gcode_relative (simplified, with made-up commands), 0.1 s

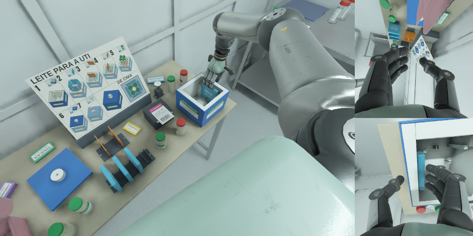R 583 -550 146, -2 5 -100, -20 98 5, 47, tips 0 -31 145, 23 34 146, 0 34 146, -23 34 146. L 442 460 411, 30 -64 -70, 91 42 0, 24, tips 0 21 145, 23 -20 146, 0 -20 146, -23 -20 146. Base. Camera 116 -38 787, 48 -30 -82, -53 -85 0

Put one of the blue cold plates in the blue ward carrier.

T1 G91 G1 X-0.1 Y0.5 Z-5.5 A0.0 B0.0 C0.0 S45.6
T1 M100 (thumb) 0.0 -1.5 0.3
T2 G91 G1 X0.0 Y0.0 Z0.0 A0.0 B0.0 C0.0 S24.1
